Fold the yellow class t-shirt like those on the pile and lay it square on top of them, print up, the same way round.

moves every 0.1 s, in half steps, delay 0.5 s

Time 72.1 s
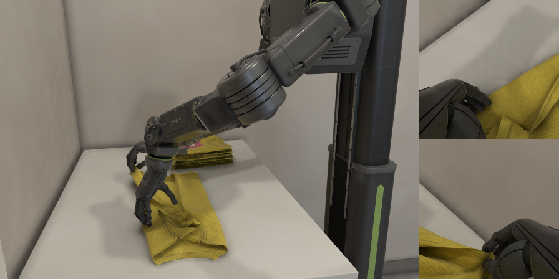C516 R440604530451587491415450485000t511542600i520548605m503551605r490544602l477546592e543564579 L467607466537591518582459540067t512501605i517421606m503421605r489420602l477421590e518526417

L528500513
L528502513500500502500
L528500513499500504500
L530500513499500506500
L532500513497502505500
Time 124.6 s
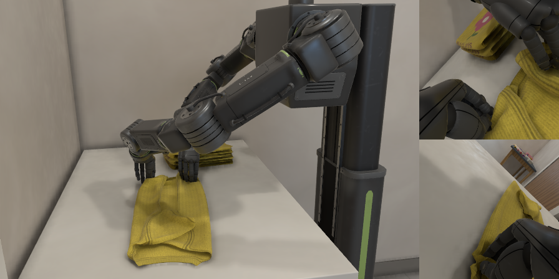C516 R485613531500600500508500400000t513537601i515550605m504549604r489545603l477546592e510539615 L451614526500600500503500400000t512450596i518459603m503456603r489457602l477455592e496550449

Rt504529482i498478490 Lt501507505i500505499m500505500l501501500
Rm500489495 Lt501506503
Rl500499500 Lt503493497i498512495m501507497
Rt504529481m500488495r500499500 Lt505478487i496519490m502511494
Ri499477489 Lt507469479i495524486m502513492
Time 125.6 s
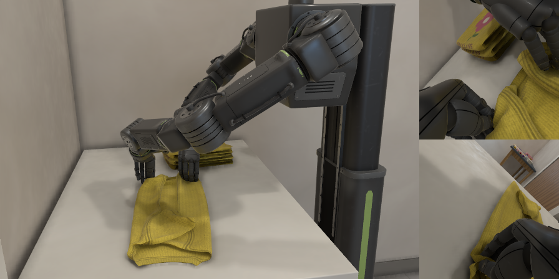C516 R485613531500600500508500400000t514537602i518550606m503549605r489544603l477544592e510539615 L451613526500600500503500400000t511453602i519459605m503460606r489462602l477460592e496550449

L501500506t502520505i499492501m499486504r500490500l500491500
Rm501488494 L501500506t501518506i499494502m499490504r500495500l500496500
L501502506t501522505i499488501m500486503r500493500l500491500
L500500508t501517506i500491502m499489505r500499500l500498500
L502500509t501522506i500484501m499484505r500494500l500495500
L502500509t501519507i499485503m499488506r500498500l500499500
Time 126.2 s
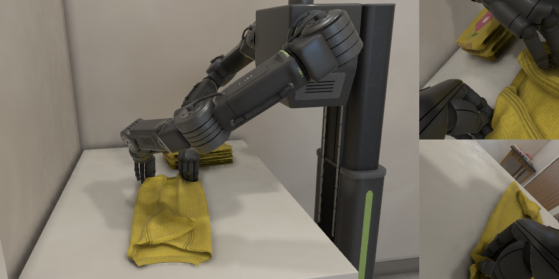C516 R485613531500600500508500400000t513537602i517550606m503549605r489543603l477544592e510539615 L451613527500600500503500400000t511449599i519461605m504466602r489459602l477458592e496550449

L501500506t501525507i499478502m499481506r500493500l500494500
L501498506t501521507i498481504m499488506r500499500l500499500
L500498508t501527507i498474503m499484506r500494500l500494500
L502498509t501523507i498477504m499488506r501500500l500499500
L502498509t501528508i497469503m499478508r500495500l500494500
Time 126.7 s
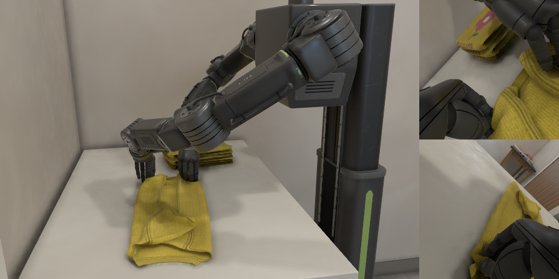C516 R485613531500600500508500400000t513537602i517550606m503549605r489543603l477543592e510539615 L451613528500600499503499400000t512451598i518459603m504465599r489452602l477450592e496550451

L501498506t501524508i499485504m499484507r500501500l501500500
L501498506t501529509i500486504m499481508r500495500l500495500
L501498506t499513503i501502502m500492503r500499500l500499500
L501492504t500515501i501496501m500489501r500493500l500494500
L502482500t500511501i501498501m500493501r500498500l500498500
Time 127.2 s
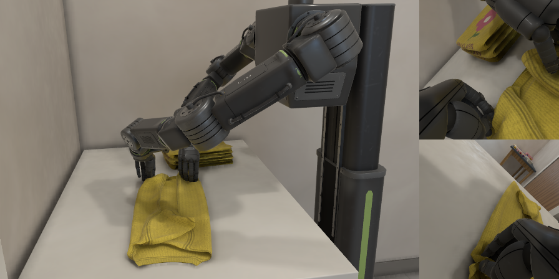C516 R485613531500600500508500400000t513537602i517550606m503549605r489543603l477543592e510539615 L451613530500600499503499400000t512451596i517455601m504465597r489446602l477444592e496550453

L502476498t500515500i501491500m500489500r500493500l500493500
L502470498t500507500i501496500m500498500r500499500l500499500
L502468498t500504499i500495499m500495500r500494500l500494500
L502470498t500503500i500495499m500494500r500492500l500492500
L502478498m500493500
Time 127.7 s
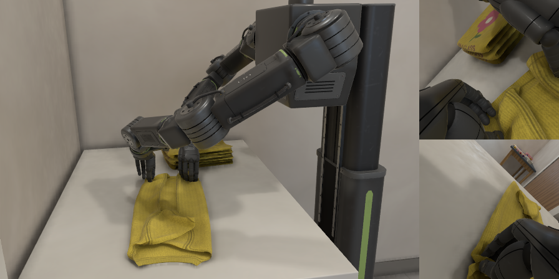C516 R485613531500600500508500400000t513537602i517550606m503549605r489543603l477543592e510539615 L451613531500600500503500400021t512477604i517442606m503445605r490442602l477440592e496549454

L502486498502500498500
hold
hold
hold
hold
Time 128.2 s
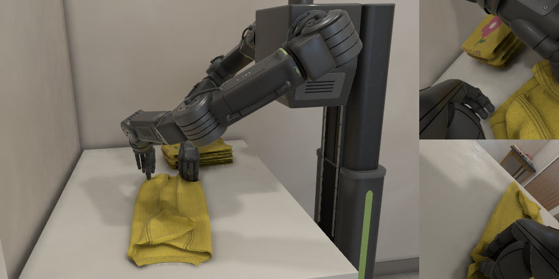C516 R485613531500600500508500400000t513537602i517550606m503549605r489543603l477543592e510539615 L451608531500600499503499400042t512489604i518433605m503435605r490434603l477432592e494547452

L500502500t500497500i500502500m500503500r500503500l500502500
L498504500t501492499i499504500m500502500r500505500l500505500
L498504500502500500500t500497500i500502500r500502500l500500499
L498504500t500495500i500505500m500505500r500505500l500503499
L498504500504500501500i500505500l500503500
L496504501t500496500m500505500r500506500l500506500
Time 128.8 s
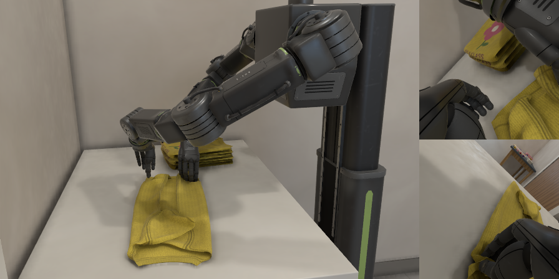C516 R485613531500600500508500400000t513537602i517550606m503549605r489543603l477543592e510539615 L451606531500600500503500400049t512491605i518430605m503430605r490430602l477428592e494547451

L496504501504500501500t500496500i500504500m500505500l500506500e498498508
L496506501504500501500t500492499i500504500m500502500
L498508500t501481495i500510498m500505498
L500512500t500499500i500500501m500501500
L500514498t500505501i500498500
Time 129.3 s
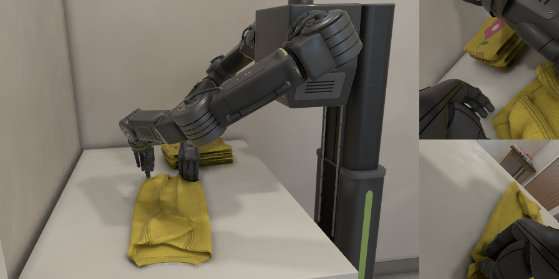C516 R485613531500600500508500400000t513537602i517550606m503549605r489543603l477543592e510539615 L450607532500600501503501400037t513485604i518436605m503435605r490436603l477433592e494547452

L500514498i500496501
L502514500
L502512500
L502510500
hold
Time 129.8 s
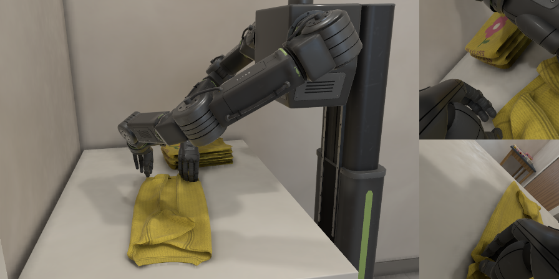C516 R485613531500600500508500400000t513537602i517550606m503549605r489543603l477543592e510539615 L449609532500600503503503400016t513471602i518444604m503441604r490439603l476438592e494547453

hold
hold
hold
hold
L502502498
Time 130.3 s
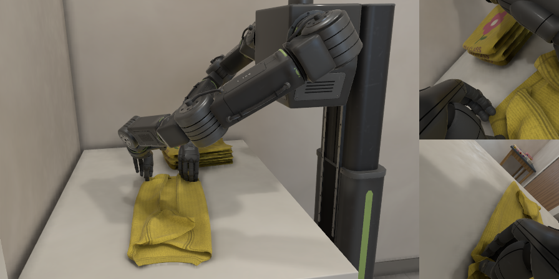C516 R485613531500600500508500400000t513537602i517550606m503549605r489543603l477543592e510539615 L449612532500600503503503400028t513481604i518440605m503440605r490439603l476438592e495549455

L502504498
L502506498
L502506498
L502506498
L502506498
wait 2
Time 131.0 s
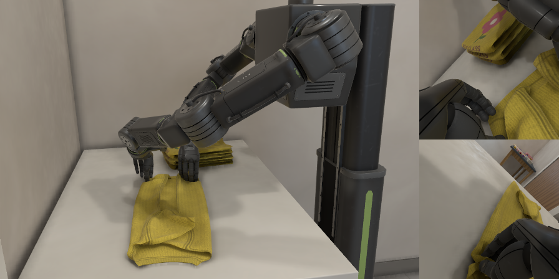C516 R485613531500600500508500400000t513537602i517550606m503549605r489543603l477543592e510539615 L449612532500600503503503400028t513481604i518440605m503440605r490439603l476438592e495549455

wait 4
Lt499501500
hold
Li500499500
Lt499501501
hold
Li500499501
hold
hold
Lt499501500
hold
hold
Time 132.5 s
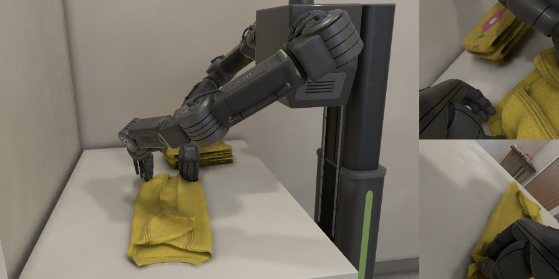C516 R485613531500600500508500400000t513537602i517550606m503549605r489543603l477543592e510539615 L449613532500600503503503400028t513481605i517440606m503440605r490439603l476438592e496549456

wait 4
Li499498500
hold
hold
Li500498500
hold
Lt500498500i501501500r500504500l500504500
L501504496t500492498i500505499m500502499r500506500l500506500
Lt501484496i500509498m500504499
L503504495t502477493i500512497m500506499
Lt502481493i500510497r500502500
L505502495t501487495i500508498m500505499r500503500l501502500
L503502495i500507498m500504499r500504500l501503500
L503504495i500508498m500504499l500504500
L503504495t501492497i500509498r500503500
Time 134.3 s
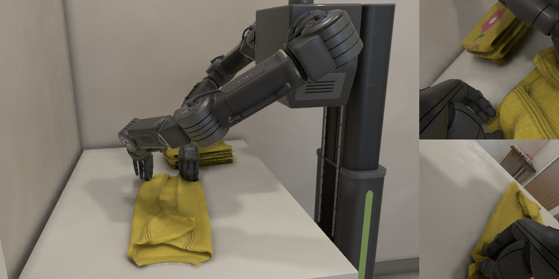C516 R485613531500600500508500400000t513537602i517550606m503549605r489543603l477543592e510539615 L449613532500600503503503400009t514468601i517447604m503444604r490445603l476444592e496549456

L503504495m501503500l500503500
L504506493t501491496i499510497m501503499r500502500
L504506493t501490496m500504499r500502500l500502500
Li499511497m500504499
R500502498 L504504493l500501500
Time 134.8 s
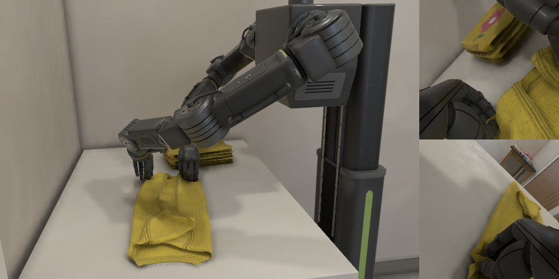C516 R485613531500600500508500400000t513537602i517550606m503549605r489543603l477543592e510539615 L449613532500600504503504400000t514461600i518449604m503449603r490449603l477448592e496549455

Lt501489495r500502500l500502500
L504506493i500512496m500505499
Lt501488495
Lm500505498r500501500
Li499513496r500501500l500501500
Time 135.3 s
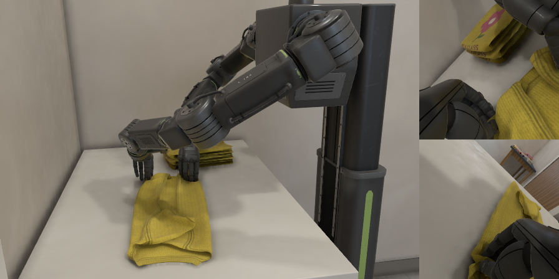C516 R485613531500600500508500400000t513537602i517550606m503549605r489543603l477543592e510539615 L449613531500600504503504400000t514461601i517449605m503450604r490452603l477451592e496550454

L503504497t501487494r500502500
Ll500501500
Li499514495m500505498l500501500
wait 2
R501492496 L504496491t501486493l501501500
R502482492 L505484487
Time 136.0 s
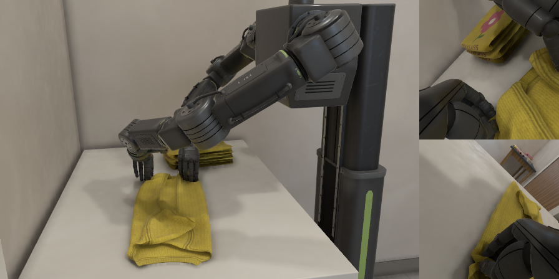C516 R485613531500600500508500400000t513537602i517550606m503549605r489543603l477543592e510539615 L449613531500600504503504400000t514461601i518450605m503452604r490456603l476454592e496550454

R503472486 L504474482r500501500
R504464482 L504464482
R504462481502500500500 L504458481i499514495m501504499
R505460479 L505456479
R503458476 L505456477
R504456474 L504454472t501485493i498515494l500501500
R504456472 L505452470r500501500
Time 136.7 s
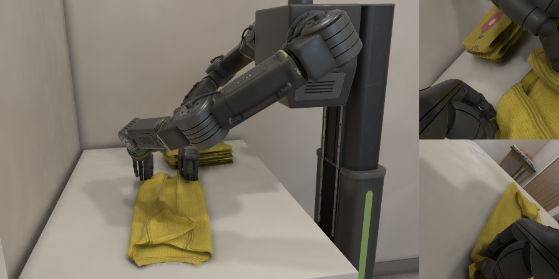C516 R485611531500600500508500400000t513537602i516550606m503549605r489543603l477543592e509539615 L449612529500600504503504400000t514461601i518450605m503453604r490456603l477455592e495549451

R505454470 L505450468
R506454466 L506450464
R504452464502500500500 L505448462502500498500m500504498
R505452460 L507448461
R505452458502500500500 L506448456
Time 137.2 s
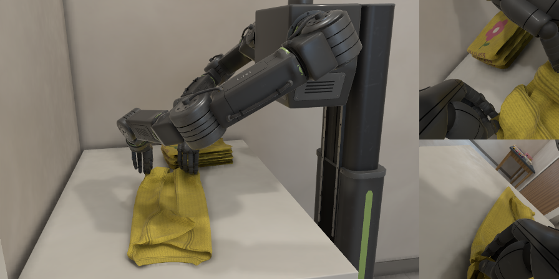C516 R485603527500600501508501400000t513537602i516550606m503549605r489542603l477543592e508538615 L450604525499600503503503400000t514462602i518450606m504454604r490457603l477455592e494546444

R506450456502500500500 L506448454502500500500
R506450454504500499500 L507448450502500500500
R505450450 L506448448504500501500
R506452446504500501500 L507448444
R507452444504500501500 L506448440504500499500
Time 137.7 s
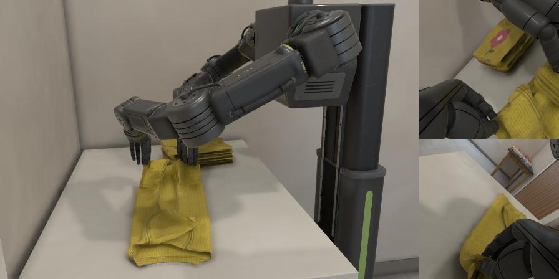C516 R486594520499600501508501400000t513537602i516550606m503549605r489542603l477543592e503540611 L450593518500600504503504400000t514461602i517450606m503454604r490457603l477456592e493541433

R508454440504500501500 L508450438504500499500
R508454438504500501500 L507450436504500499500
R508456436506500501500e440500431 L507452434504500499500
R507458434506500501500e435484428 L508456430504500499500
R507464436506500501500e435472428 L507460432504500499500
